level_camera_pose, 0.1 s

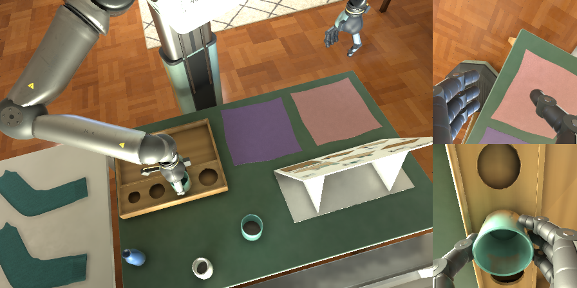R -209 871 361, -1 100 1, -26 -1 97, 60, tips 0 -41 145, 23 27 147, 0 36 147, -23 29 147. L 404 778 845, 1 100 -1, 58 -1 -82, 68, tips 0 44 145, 23 -42 146, 0 -42 146, -23 -42 146. Base. Camera 933, -8 87 49, 100 9 0
R448718340499600501474499597060t500500500i500500500m500500500r500500500 L601695461501600499558499418068t500500500i500500500m500500500r500500500 B500500500

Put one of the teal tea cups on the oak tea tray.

R448718340499600501474499597045t500513498i500493498m500493499r500492498
